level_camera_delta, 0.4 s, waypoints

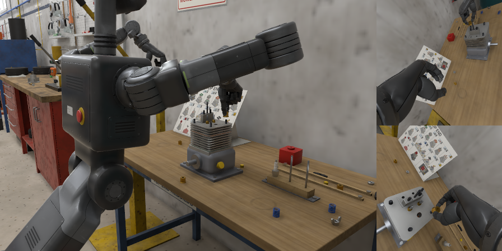R 139 238 1160, 0 100 0, 40 0 92, 5, tips 15 32 124, 16 58 125, 6 45 63, -10 42 56, -22 42 51. L -146 120 1460, 0 100 -1, -100 0 8, 26, tips 15 -26 124, 24 -67 126, 7 -68 125, -10 -41 66, -21 -40 59. Base. Camera 1233, 0 24 97, 100 1 0

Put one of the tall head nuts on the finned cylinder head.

R502501500500500500495t502517495i503484494m500500500r500500500l500500500 L500500500500500500501t500500500i500500500m500500500l500500500 B500500500
